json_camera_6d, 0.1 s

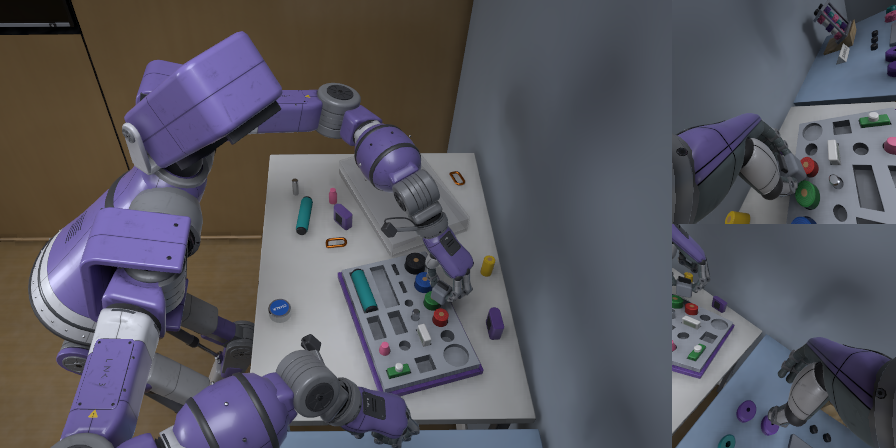R 68 328 977, 1 66 75, 100 -1 0, 44, tips 15 17 125, 24 76 125, 6 76 126, -10 40 66. L 218 130 1253, 0 66 75, -74 -50 44, 27, tips 15 -25 124, 24 -67 126, 6 -67 125, -10 -42 56. Base. Camera 1141, 0 -66 -75
{"right": {"position": [0.068, 0.328, 0.977], "rotation": [-0.008, -0.748, 0.664, 1.000, -0.012, -0.001], "gripper": 0.044, "thumb": [0.015, 0.017, 0.125], "index": [0.024, 0.076, 0.125], "middle": [0.006, 0.076, 0.126], "ring": [-0.010, 0.040, 0.066]}, "left": {"position": [0.218, 0.130, 1.253], "rotation": [-0.670, 0.559, -0.488, -0.742, -0.503, 0.442], "gripper": 0.027, "thumb": [0.015, -0.025, 0.124], "index": [0.024, -0.067, 0.126], "middle": [0.006, -0.067, 0.125], "ring": [-0.010, -0.042, 0.056]}, "base": [0.000, 0.000, 0.000]}

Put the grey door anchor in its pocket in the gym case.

{"right": {"position": [0.067, 0.327, 0.977], "rotation": [-0.010, -0.747, 0.664, 1.000, -0.012, 0.001], "gripper": 0.044, "thumb": [0.015, 0.017, 0.125], "index": [0.024, 0.075, 0.125], "middle": [0.006, 0.076, 0.126], "ring": [-0.010, 0.040, 0.066]}, "left": {"position": [0.205, 0.159, 1.229], "rotation": [-0.786, 0.465, -0.407, -0.618, -0.588, 0.522], "gripper": 0.013, "thumb": [0.016, -0.036, 0.122], "index": [0.023, -0.062, 0.125], "middle": [0.006, -0.062, 0.124], "ring": [-0.010, -0.042, 0.057]}, "base": [0.000, 0.000, 0.000]}
